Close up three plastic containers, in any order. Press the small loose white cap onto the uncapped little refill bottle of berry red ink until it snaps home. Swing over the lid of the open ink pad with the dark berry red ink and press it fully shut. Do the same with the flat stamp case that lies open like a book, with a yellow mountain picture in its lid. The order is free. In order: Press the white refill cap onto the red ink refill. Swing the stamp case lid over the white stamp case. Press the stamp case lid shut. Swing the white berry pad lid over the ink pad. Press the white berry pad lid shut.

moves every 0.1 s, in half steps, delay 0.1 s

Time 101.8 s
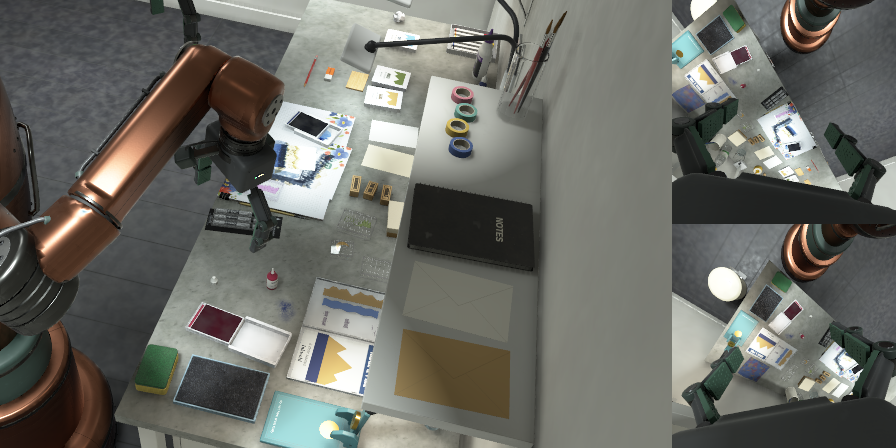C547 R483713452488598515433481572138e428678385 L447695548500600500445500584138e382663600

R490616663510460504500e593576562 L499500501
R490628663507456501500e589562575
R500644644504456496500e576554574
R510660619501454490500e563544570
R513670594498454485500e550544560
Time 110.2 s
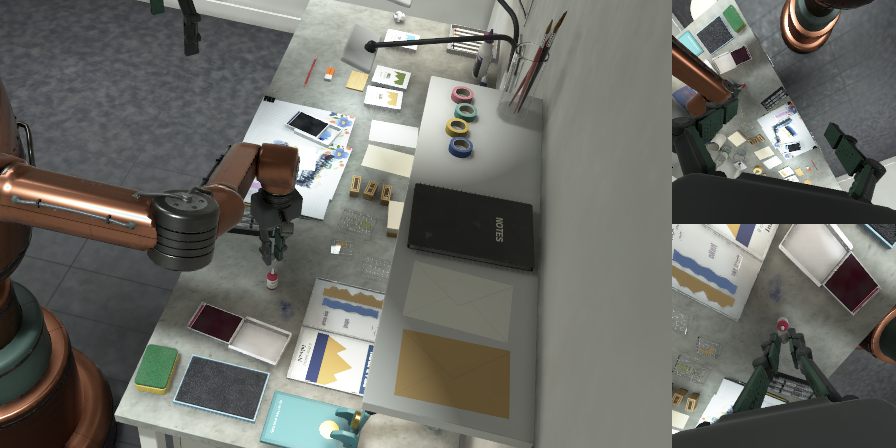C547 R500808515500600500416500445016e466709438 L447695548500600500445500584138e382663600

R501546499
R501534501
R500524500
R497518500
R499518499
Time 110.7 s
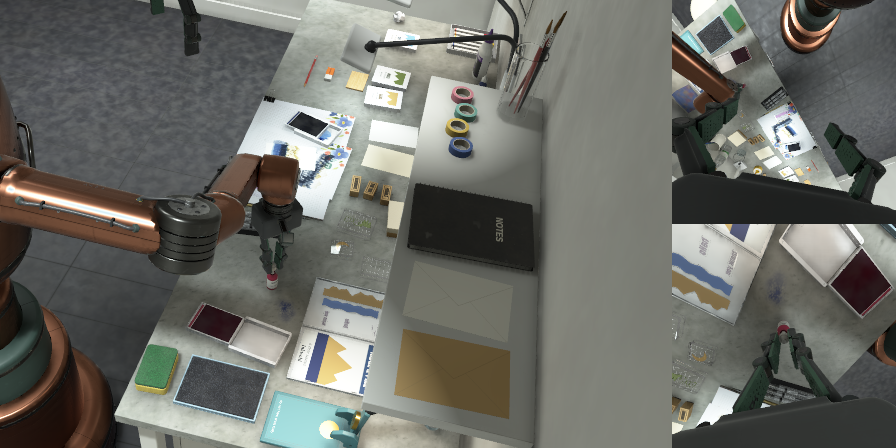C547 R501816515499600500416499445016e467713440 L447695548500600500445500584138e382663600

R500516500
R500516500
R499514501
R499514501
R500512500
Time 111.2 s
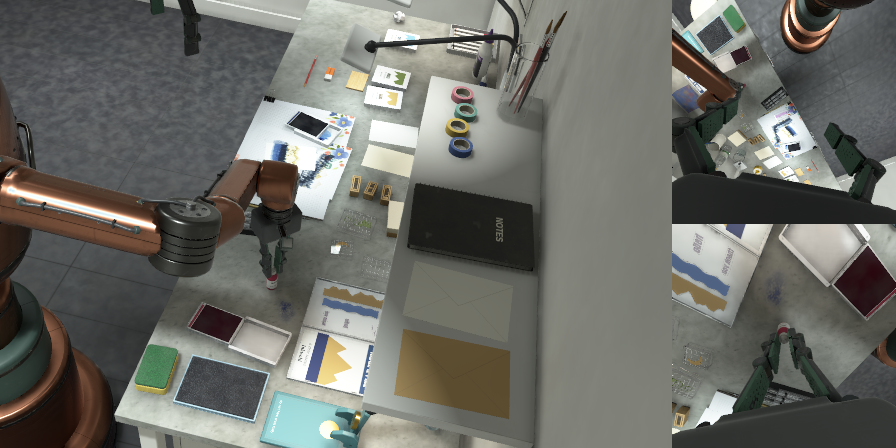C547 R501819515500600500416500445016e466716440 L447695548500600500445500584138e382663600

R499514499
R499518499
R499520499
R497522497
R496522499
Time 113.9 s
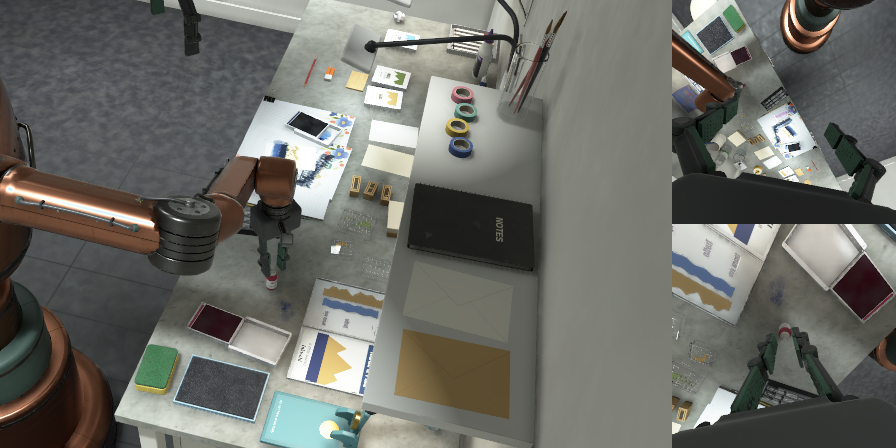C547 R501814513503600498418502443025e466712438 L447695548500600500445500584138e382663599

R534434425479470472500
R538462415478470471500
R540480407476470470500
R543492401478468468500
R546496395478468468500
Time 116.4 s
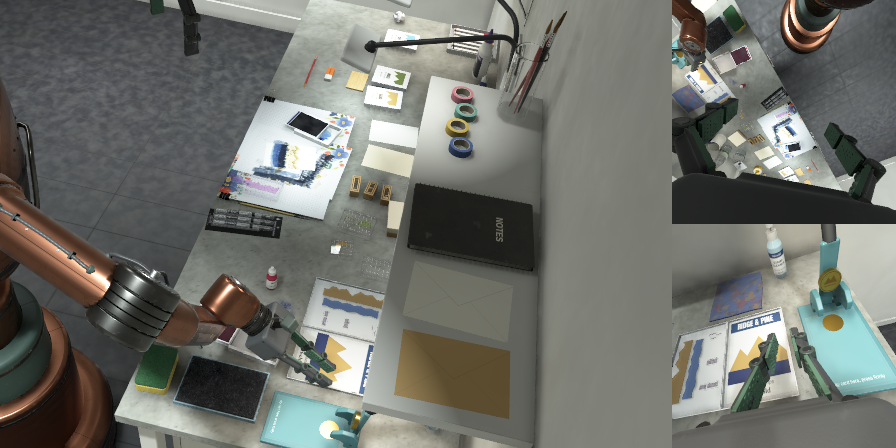C547 R531824450575565485480500402024e453716406 L447695548500600500445500584138e382663600

R501540496
R500524497
hold
hold
hold
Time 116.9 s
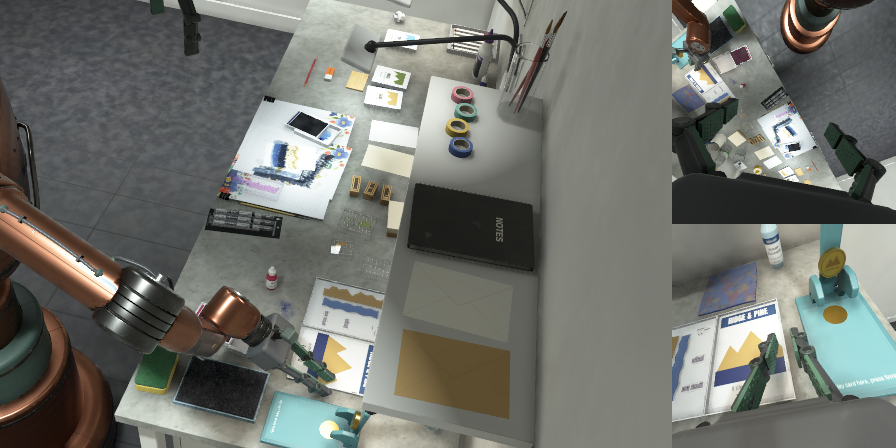C547 R531831450575565485480500402024e454721408 L447695548500600500445500584138e382663600

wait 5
R500500500
R500504500
R500510500
R499514499
R500498500
R497498500
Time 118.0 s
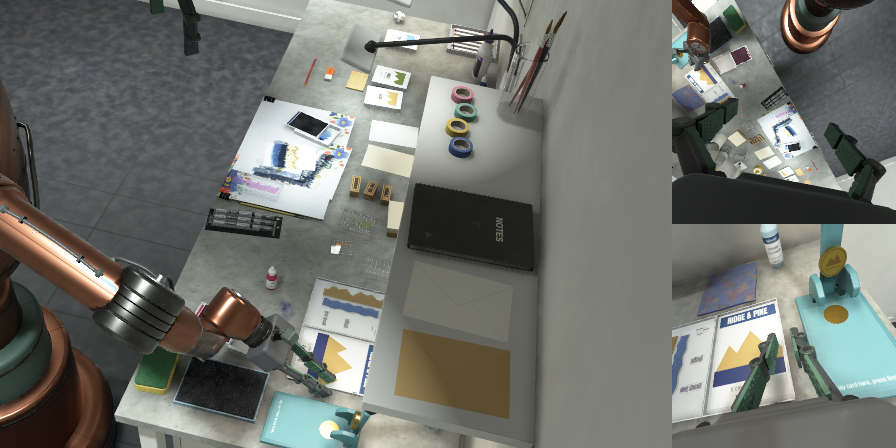C547 R531832450575564485480500402024e454722409 L447695548500600500445500584138e382663600

hold
hold
hold
hold
R500500500500500500476
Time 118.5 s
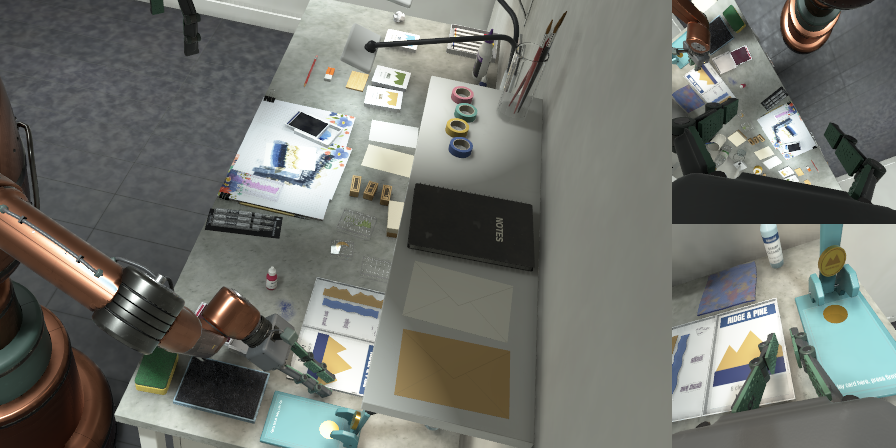C547 R531831450575565485480500402024e454721408 L447695548500600500445500584138e382663600

hold
hold
hold
hold
hold
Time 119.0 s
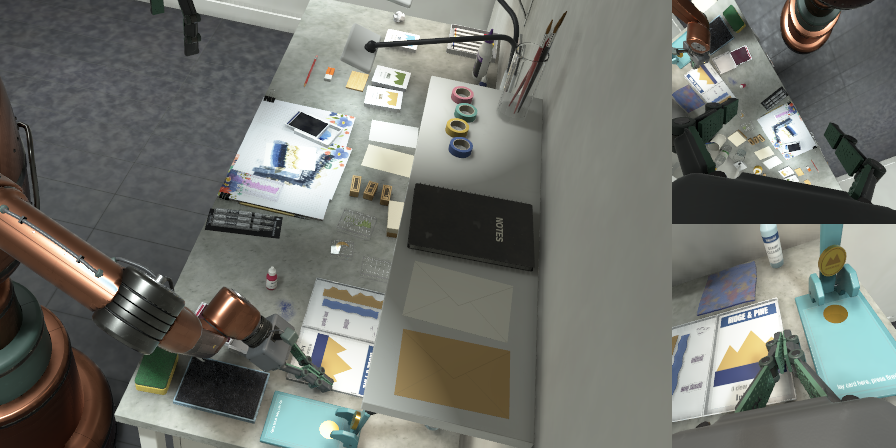C547 R531832450575565485480500402001e454722409 L447695548500600500445500584138e382663600

hold
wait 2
R499492501494498500500
R500480503485498502500
R503466506473498505500
R505456510463500507500
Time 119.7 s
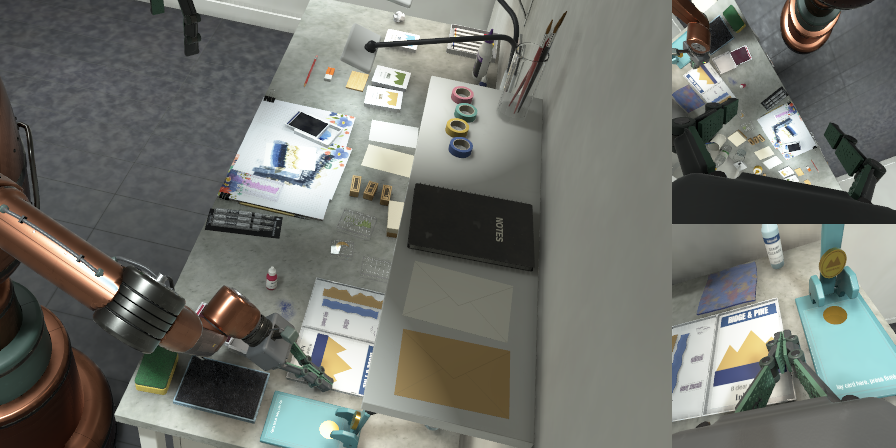C547 R531831450575565483481497402000e455721409 L447695548500600500445500584138e382663600

R503450514456500509500
R504448520454500509500
R504448523452502510500
R502450527452502510500
R504450531452502510500
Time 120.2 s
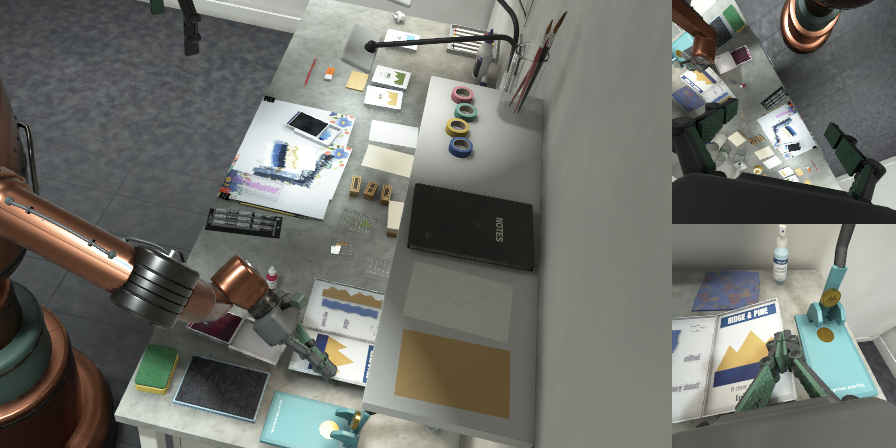C547 R532821453571561465482468407000e460717418 L447695548500600500445500584138e382663599

R504452534452500510500
R506456535452500510500
R506458538452500510500
R507460542452500510500e520506593
R509462544454500509500
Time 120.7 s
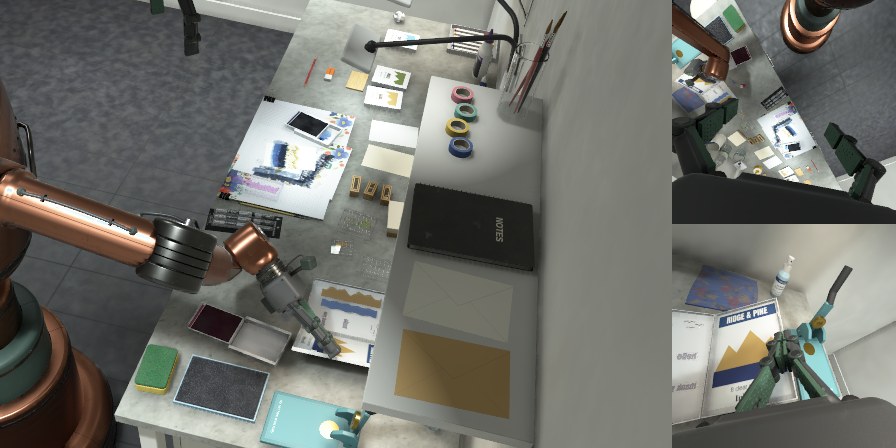C547 R533811459567550445485437424000e465718434 L447695548500600500445500584138e382663599

R509466546454500509500
R510470548455500510500
R509474549454500512500
R509476552454500512500
R510480553455500510500
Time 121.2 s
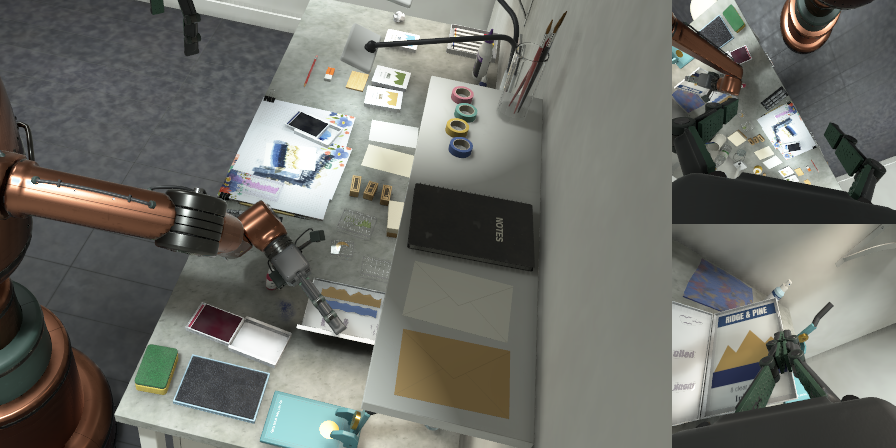C547 R535804469564533431490414450000e467721454 L447695548500600500445500584138e382663600

R510484553455498510500
R509488555455498510500
R509492555455498510500
R511496556455498510500
R511500556455498510500
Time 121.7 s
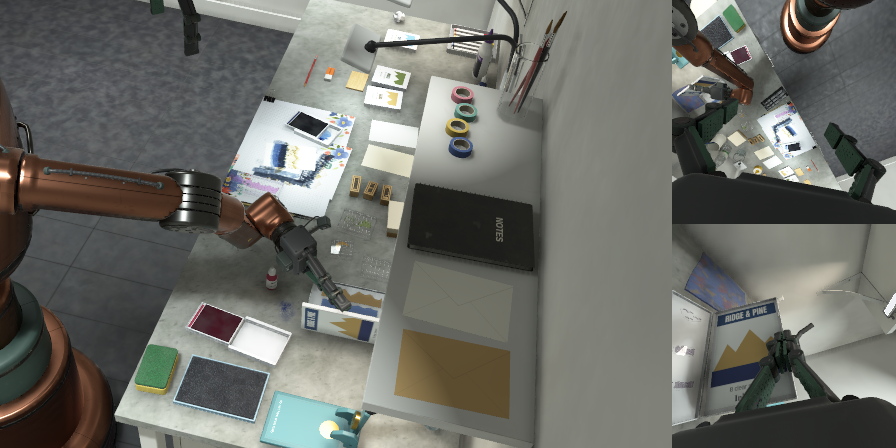C547 R538801480562512423496402482000e463732475 L447695548500600500445500584138e382663600

R509504552458498510500
R509506544465498508500
R505504532475498507500
hold
hold
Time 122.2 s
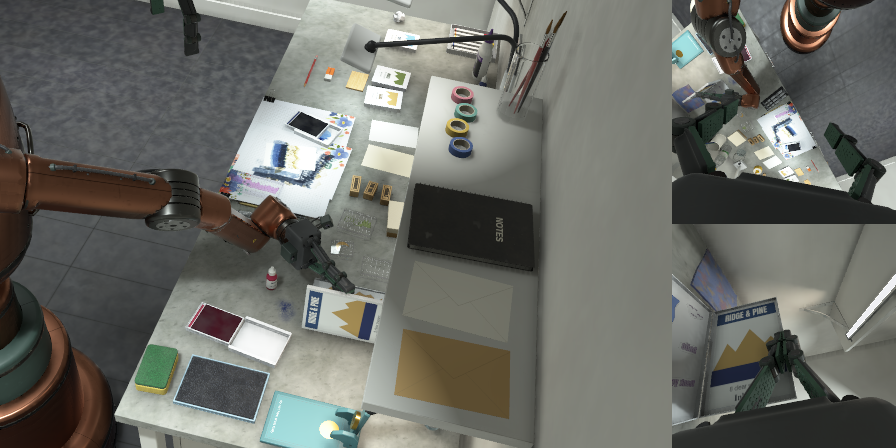C547 R539801490562492422502401511000e451749491 L447695548500600500445500584138e382663600

hold
hold
hold
R500500500500500500520
hold
hold
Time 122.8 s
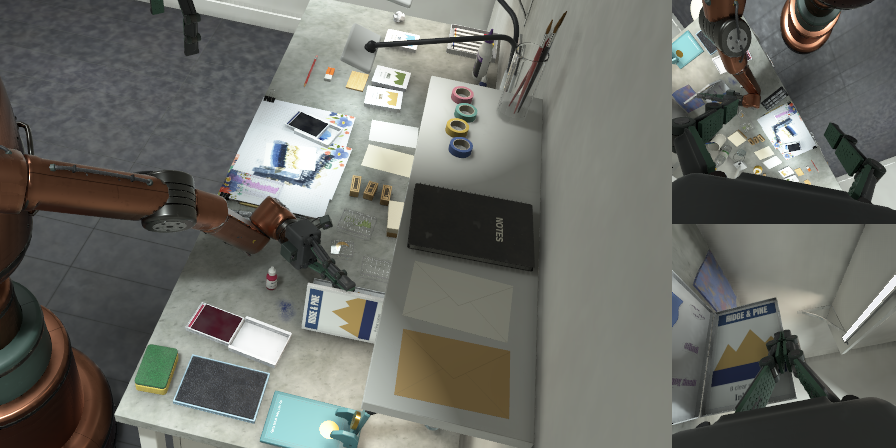C547 R540801491563491423502401513002e450750492 L447695548500600500445500584138e382663600

hold
hold
hold
R500500500503500500500
R497496500517500497500
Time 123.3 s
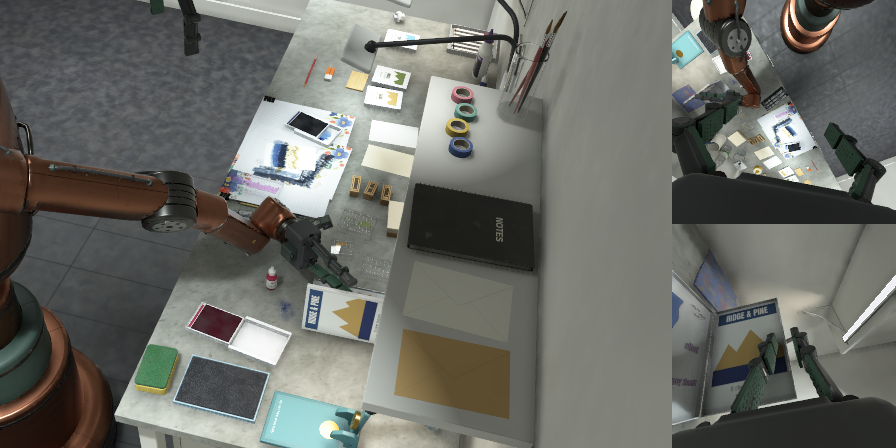C547 R540801491563491423502401513026e450751492 L447695548500600500445500584138e382663600

R496494502534500493500
R497490500544500491500
R497490497548500490500
R497490494548500490500
R497490494551502490500
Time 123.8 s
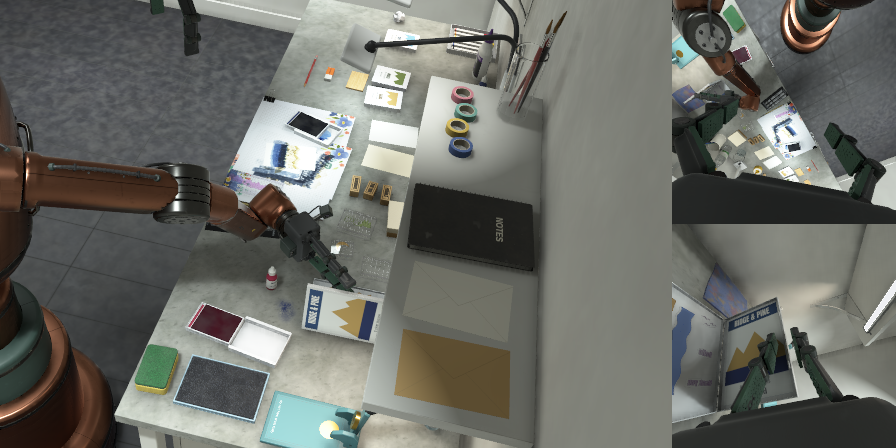C547 R539800490563508423497401488026e458739486 L447695548500600500445500584138e382663600

R498494493549502491500
R498494493549502491500
R498496490548500490500
R498496490548500490500
R497500492548502490500
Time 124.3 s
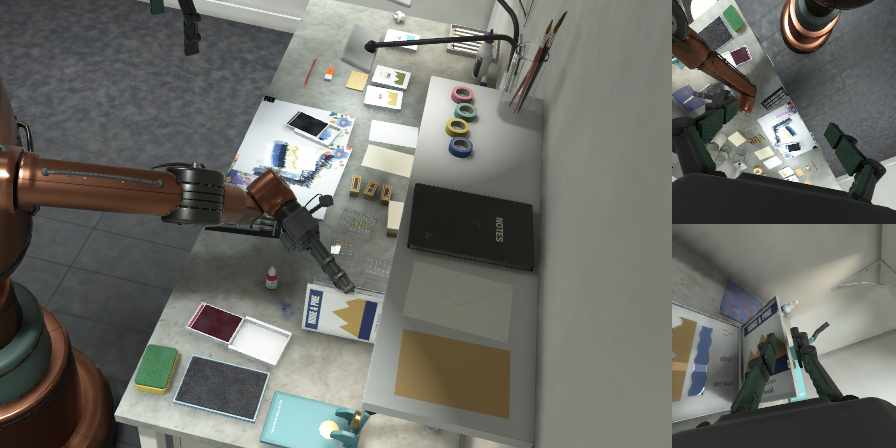C547 R539799489565530430491412454026e465726472 L447695548500600500445500584138e382663600

R498502496548502490500
R500504500548502490500
R502508507548500490500
R504510520548500490500
R507510537546500491500
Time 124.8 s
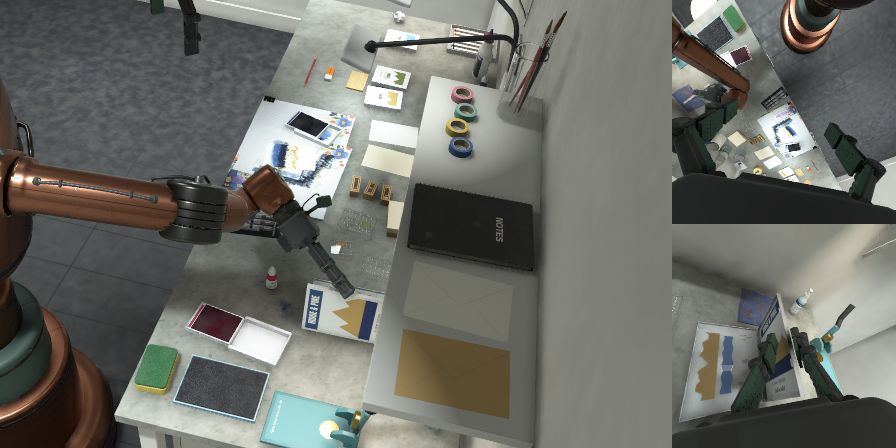C547 R539800489567548443485434426026e467720458 L447695548500600500445500584138e382663600

R511514556539500493500
R515522572528500493500
R517540584518500495500
R517556590514500497500
R516570583513498498500
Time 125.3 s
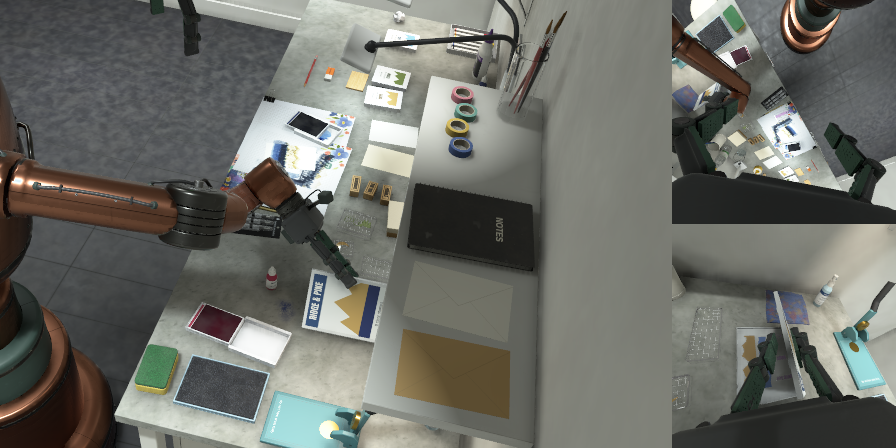C547 R542805502569557455482453413026e467722458 L447695548500600500445500584138e382663600

R514574570511498497500
R509574552510498498500
R506566538508498497500
R504556523508498497500
R502546515513498495500
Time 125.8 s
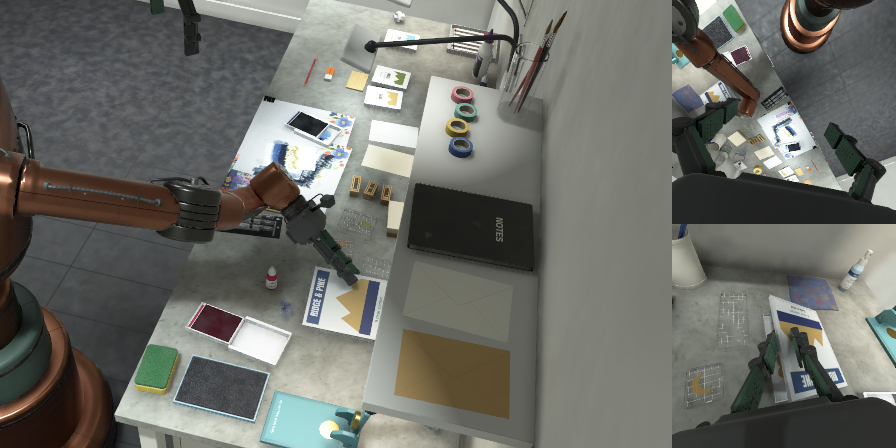C547 R544821515570559460482461410026e462737473 L447695548500600500445500584138e382663600

R503534514524498495500
R503526514535500492500
R500520508541500491500e509496446
R499518501541500491500
R497516497
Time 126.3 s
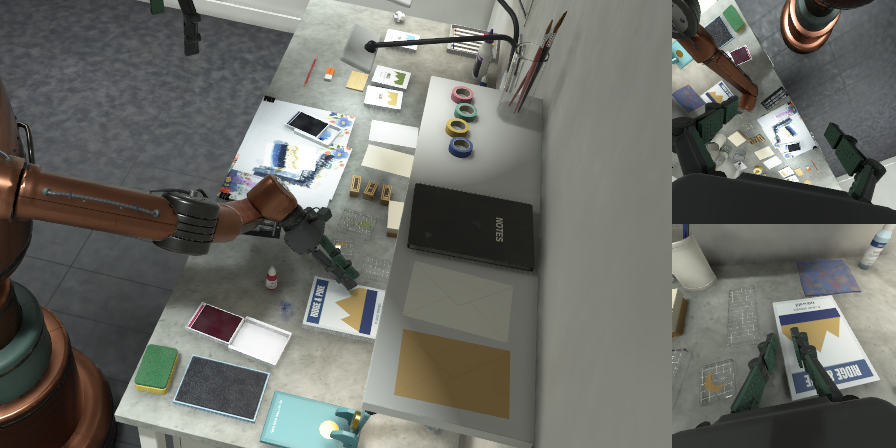C547 R544827517573563474480483403026e462739466 L447696548500600500445500584138e382663600

R499514499
R499512501506498500500
R499514501
hold
hold
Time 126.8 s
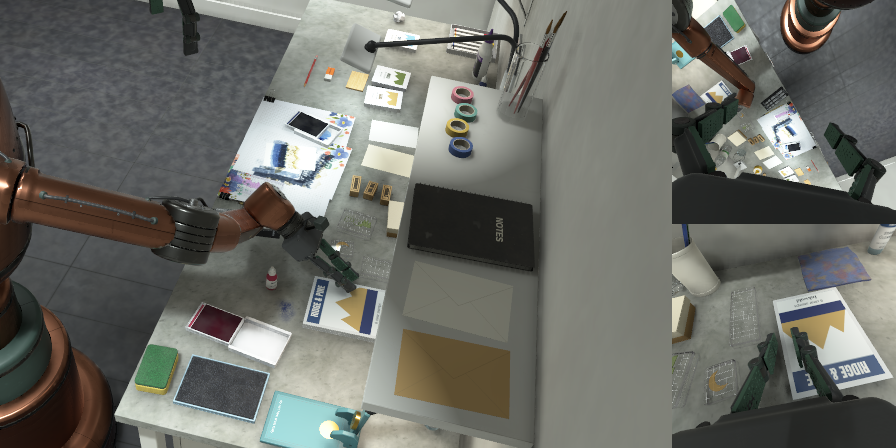C547 R544828517574563478480489403027e463739463 L447695548500600500445500584138e382663600

hold
R499510499500500503497
R497494497500496503500
R494476495502490504500
R488454486500478506500
R481436474500466508500
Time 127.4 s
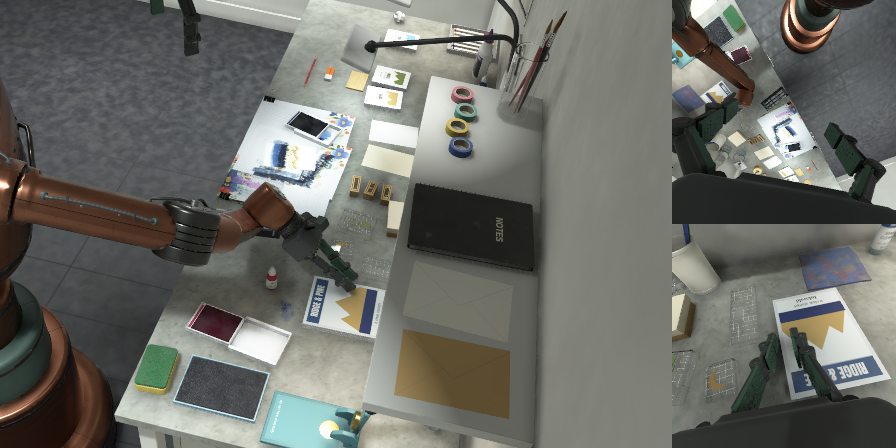C547 R544828517574564480483489402024e463738462 L447696548500600500445500584138e382663600

R470438459499456510500
R463448449498452511500
R460466446498452511500
R460480449499450513500
R458490448499450513500
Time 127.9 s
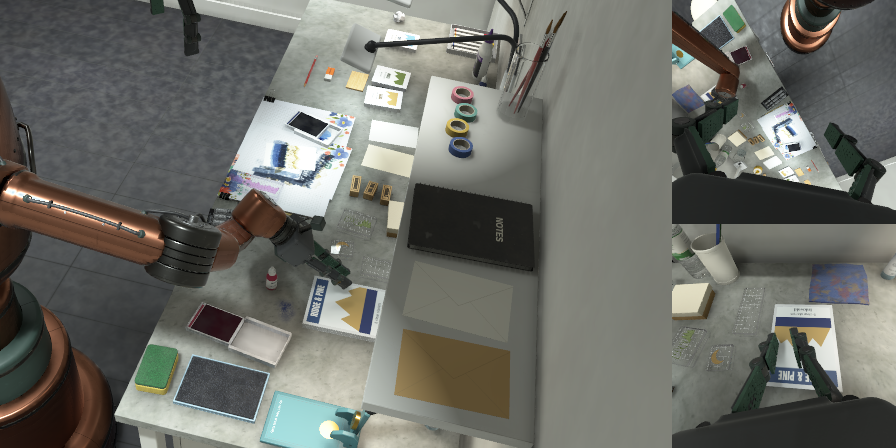C547 R538816509573569500512488401024e465723438 L447695548500600500445500584138e382663600

R455496442499450513500
R451498438498450511500
R449500434498450511500
R449500434499450513500
R449502434499450513500
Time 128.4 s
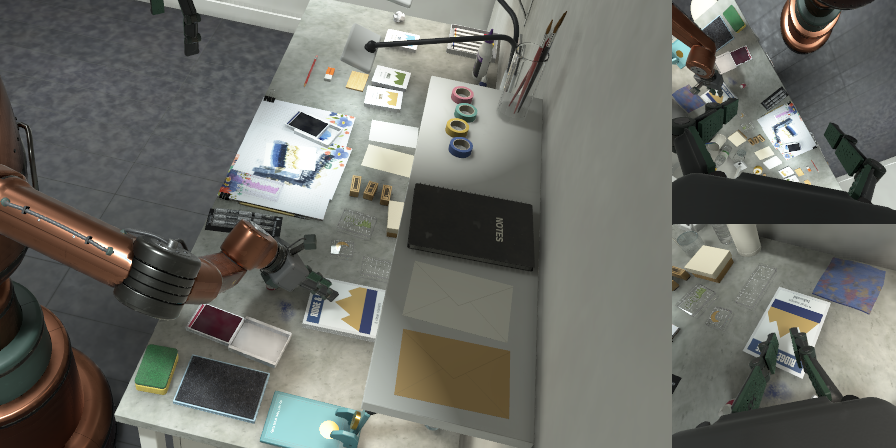C547 R529815497562574524547489412024e459713416 L447695548500600500445500584138e382663600

R451500435499450513500
R451502438498450511500
R458502445499450513500
R461502450499450513500
R458506442499450513500
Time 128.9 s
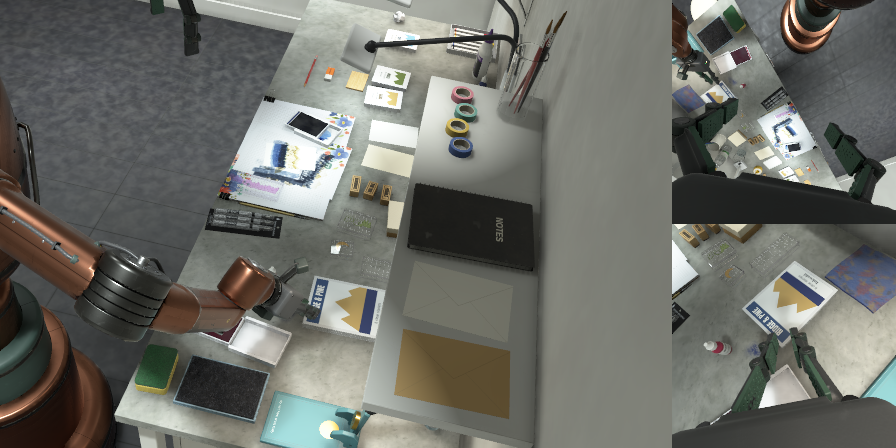C547 R519816484544579542575493434024e451704402 L447695548500600500445500584138e382663600

R449510431498452511500
R452512434499458510500
R463512449499468507500
R476508473500480506500
R490504488
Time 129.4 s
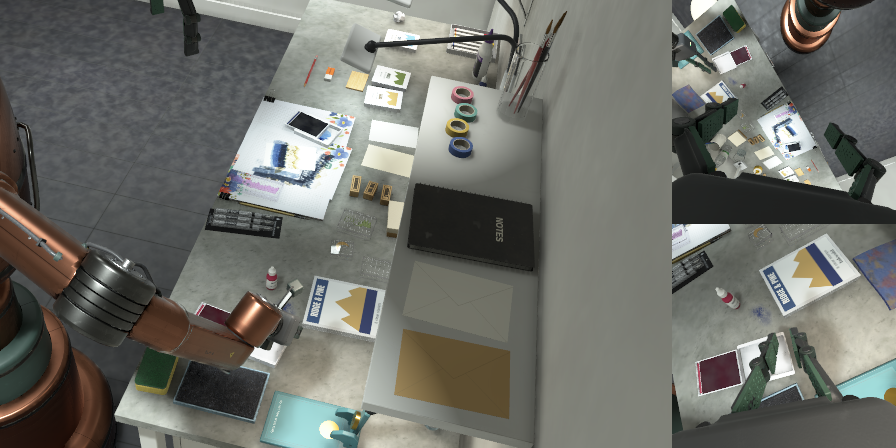C547 R511817471523582552592499462024e447700397 L447695548500600500445500584138e382663600

R497500497499496501500
R499500499
hold
hold
hold
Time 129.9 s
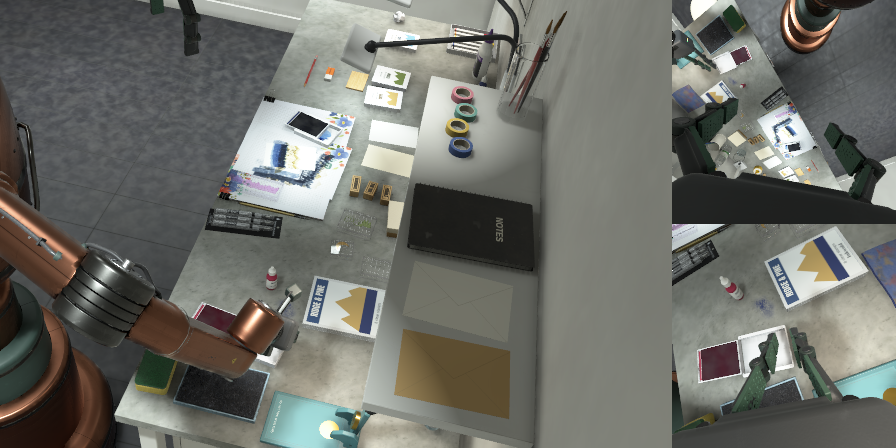C547 R509818470519583552594500466024e447700397 L447695548500600500445500584138e382663600

R500512500
R501526499
R504546498
R504556498
R504554498
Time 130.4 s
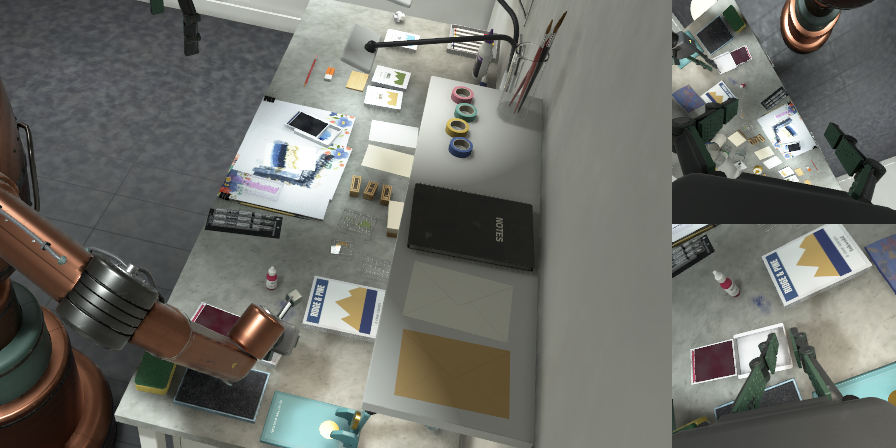C547 R510823470519583552594500466024e448703398 L447695548500600500445500584138e382663600

R501544499
R501526499
hold
hold
hold
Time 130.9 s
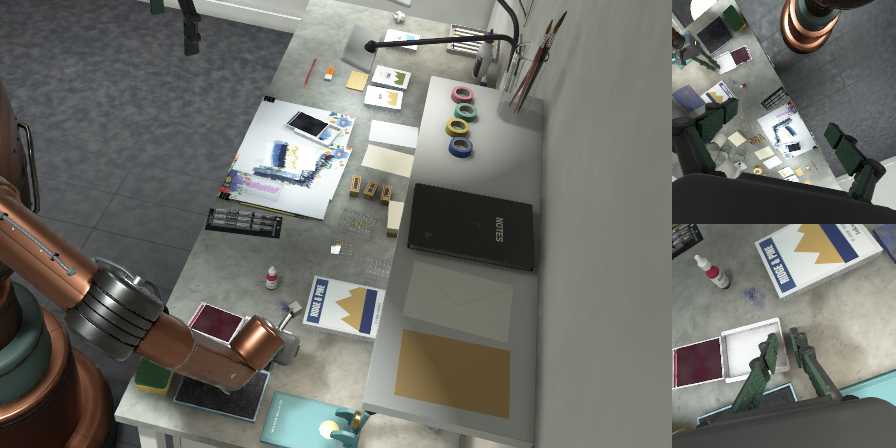C547 R510830469519583552594500466024e449710399 L447695548500600500445500584138e382663600

hold
R499498501500500500477
hold
hold
hold
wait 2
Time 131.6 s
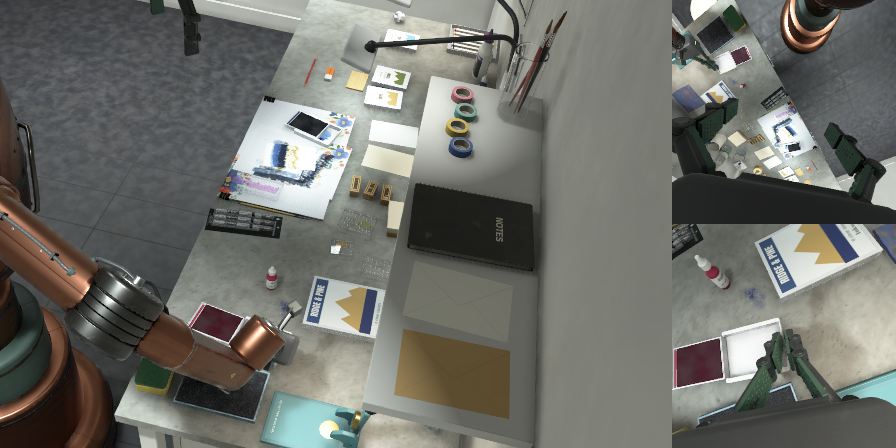C547 R510830469519583552594500466003e449710399 L447695548500600500445500584138e382663599

hold
hold
R499496501498500496500
R497488503495500487500
R493478504491500478500
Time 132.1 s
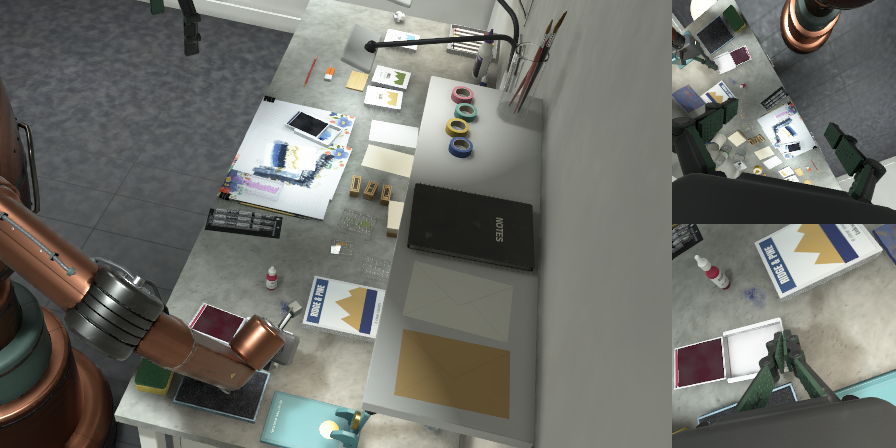C547 R510830469520583552594499466001e449710399 L447695548500600500445500584138e382663599

R489468506487500466500
R486462506484500461500
R483458506483500457500
R483456506484500455500
R481460509484498455500e463524466
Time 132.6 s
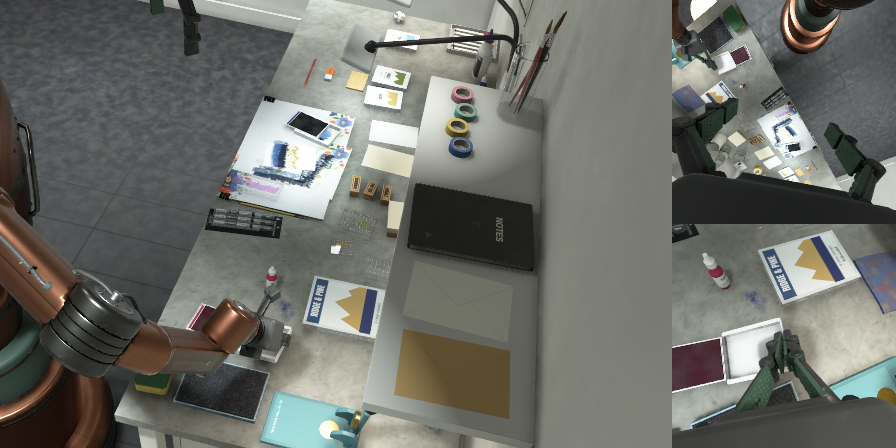C547 R508824470539581545591475467001e442710391 L447695548500600500445500584138e382663599

R478462509484498455500e472522474
R475464512484500455500
R472468512484500455500
R471468514484500455500
R468470514483500457500
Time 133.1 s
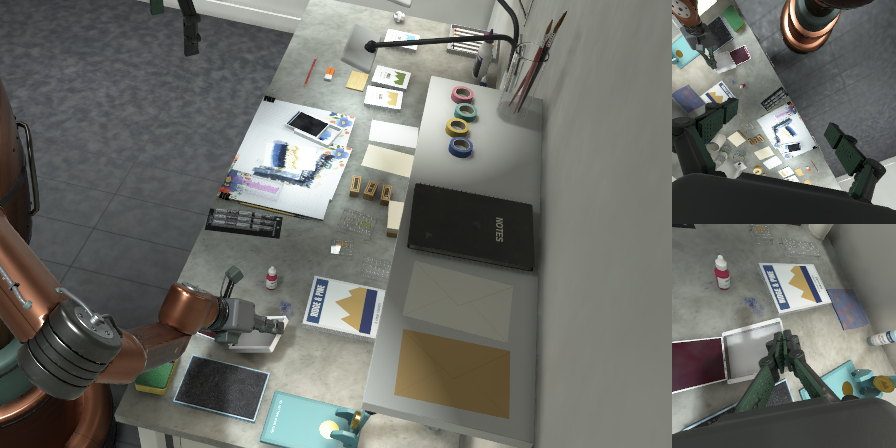C547 R504816472563569536577443472001e436715385 L447696548500600500445500584138e382663600

R464474515483500457500
R464476515484500455500
R464480515484498455500
R462482517484498455500
R460486517483500457500
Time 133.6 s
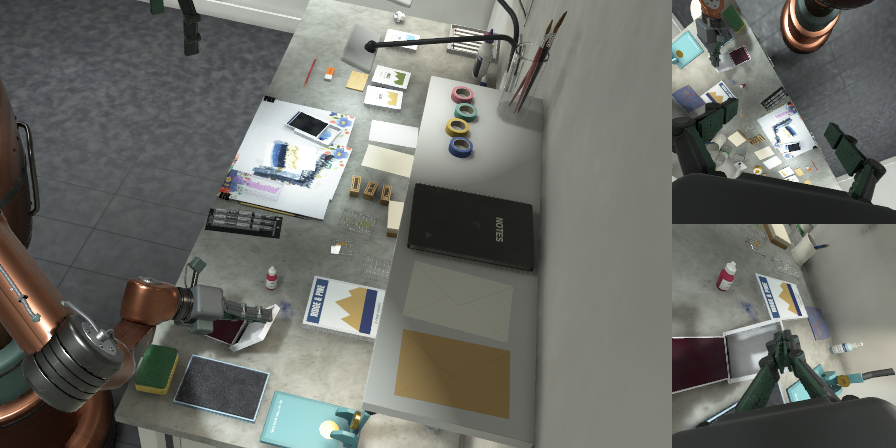C547 R496810475584546529552417481001e436728387 L447695548500600500445500584138e382663600

R458488516484500455500
R458490516484500455500
R458494516484500455500
R457498517483500457500
R457500517483500457500
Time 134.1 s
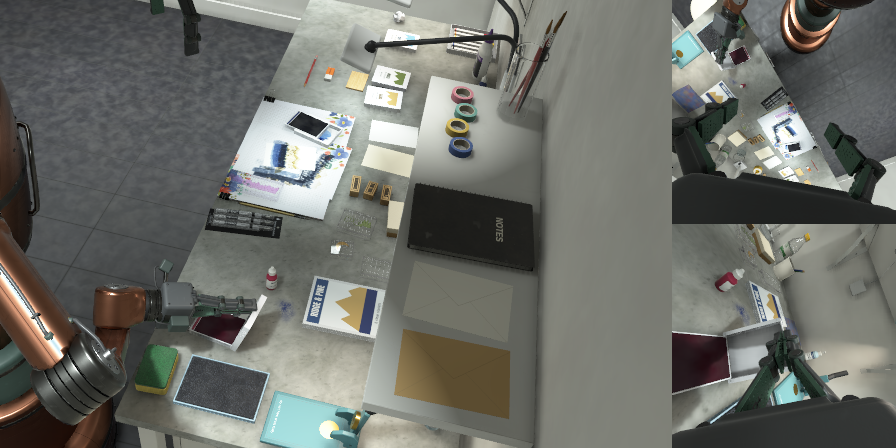C547 R487808478595520525523403492001e433745392 L447695548500600500445500584138e382663600

R457502517483500457500
R461504516484500458500
R467506515487500464500
R474506511491500475500
hold
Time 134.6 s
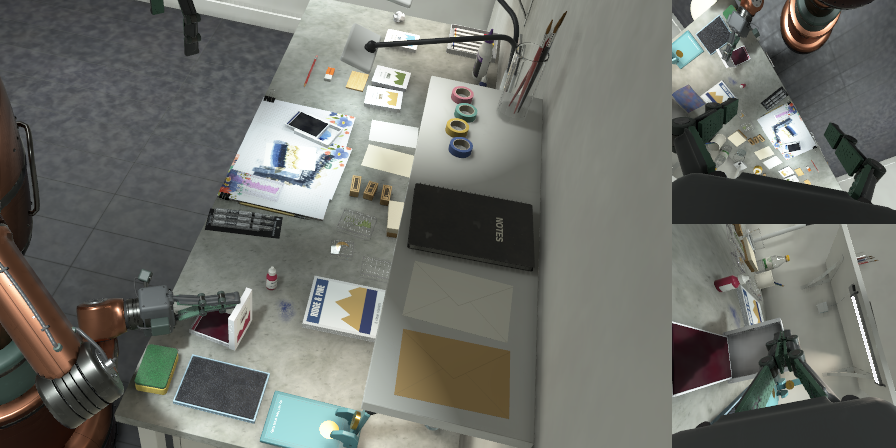C547 R480809481597496524495400502001e431758398 L447695548500600500445500584138e382663600

hold
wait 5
R501500501
hold
hold
R500502500499500499528
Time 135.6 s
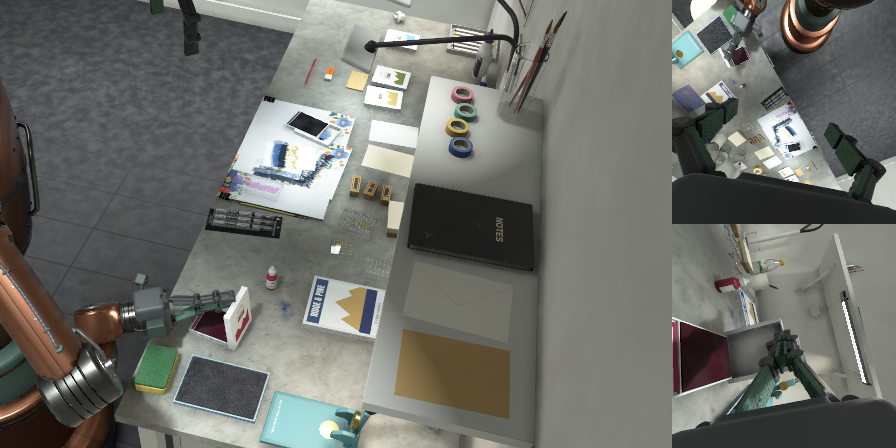C547 R478809482597491524490401504001e430761399 L447695548500600500445500584138e382663600

hold
hold
hold
hold
hold
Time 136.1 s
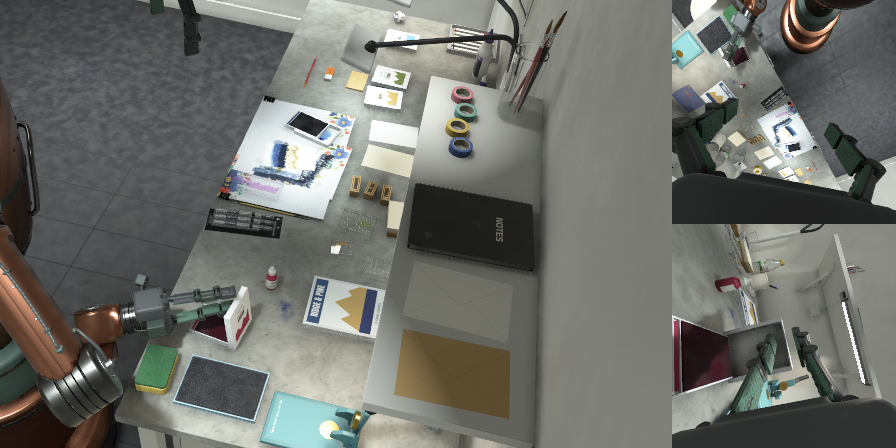C547 R478809482597491524489401504034e430761399 L447695548500600500445500584138e382663600

R500496500503500508500
R500494497509500522500
R500492497515500536500
R503492497517500543500e514442467
R506492497517500546500
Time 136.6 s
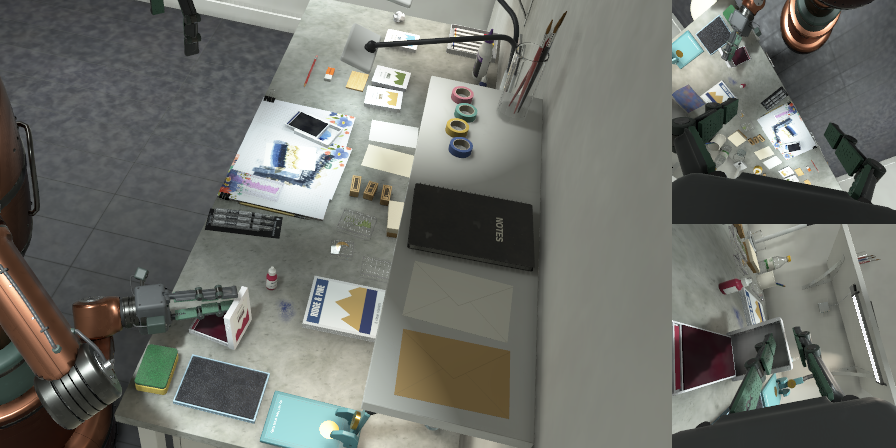C547 R478809481597502524503400499034e430758397 L447695548500600500445500584138e382663600

R507492498517500546500
R508494497517500546500
R508496497517500546500
R508496497519500545500
R508498497517500546500
